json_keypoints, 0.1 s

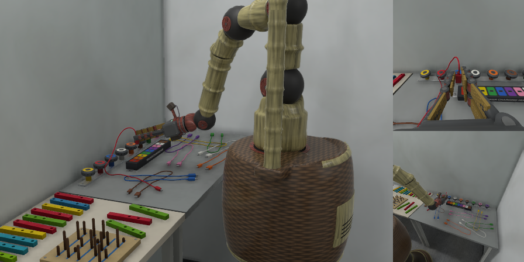R 663 -118 141, 92 23 -32, 24 -97 0, 16. Base. Camera -567 1446 734, 51 -82 -28, -85 -53 0
{"arm": {"points": [552.6, -145.6, 179.2, 658.4, -100.7, 140.6, 667.1, -135.4, 140.6]}, "base": [0.0, 0.0, 0.000]}

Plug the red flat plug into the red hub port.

{"arm": {"points": [571.6, -153.4, 138.0, 685.6, -121.6, 115.8, 689.3, -141.3, 115.8]}, "base": [-0.1, 0.0, 0.000]}
